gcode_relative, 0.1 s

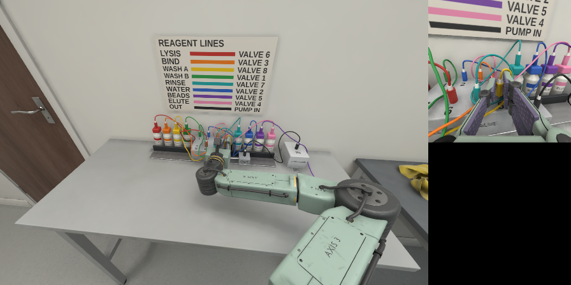R 814 17 957, 98 -17 -10, -17 -98 5, 13. Base. Head 6 36. Camera 243 9 1364, 81 8 -58, 10 -100 0

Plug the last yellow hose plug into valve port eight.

G91 G1 X0.2 Y0.0 Z-3.4 A0.0 B0.0 C0.0 S0.0
